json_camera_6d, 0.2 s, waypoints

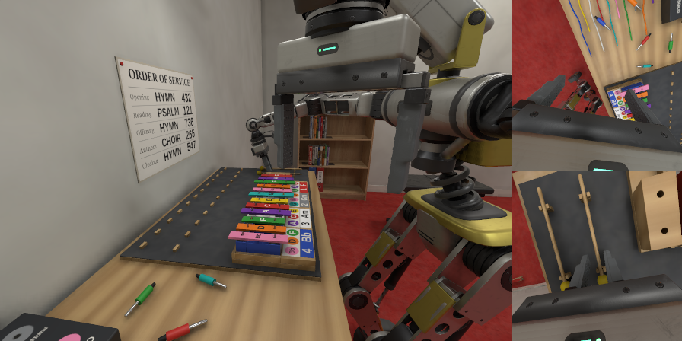R 62 -13 1060, 36 91 21, -18 29 -94, 27. L 79 -5 238, 3 96 29, -72 -18 67, 110. Base. Camera 351, -3 -96 -29
{"right": {"position": [0.062, -0.013, 1.060], "rotation": [0.915, -0.303, -0.266, -0.179, 0.287, -0.941], "gripper": 0.027}, "left": {"position": [0.079, -0.005, 0.238], "rotation": [-0.693, 0.228, -0.684, -0.721, -0.184, 0.669], "gripper": 0.110}, "base": [0.000, 0.000, 0.000]}

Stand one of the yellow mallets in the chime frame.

{"right": {"position": [0.062, 0.004, 1.065], "rotation": [0.914, -0.307, -0.266, -0.179, 0.285, -0.942], "gripper": 0.027}, "left": {"position": [0.079, -0.005, 0.238], "rotation": [-0.693, 0.228, -0.684, -0.720, -0.184, 0.669], "gripper": 0.110}, "base": [0.000, 0.000, 0.000]}
